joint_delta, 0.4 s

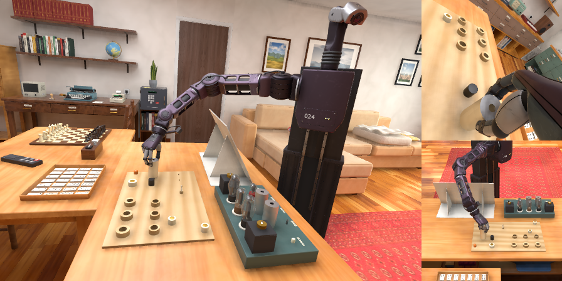R joints 77 88 -116 67 149 -27 -64, 393 -583 885, 0 0 -100, 100 7 0, 33, tips 12 14 104, 20 60 105, 5 59 105, -8 35 48, -18 34 43. Torso joints 723. Base. Camera 1074 27 1259, -85 -44 -28, -48 88 8

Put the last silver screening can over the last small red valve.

R548591563678285435592485t501519496i499490498m499490497r500500499l500501499 B500500500
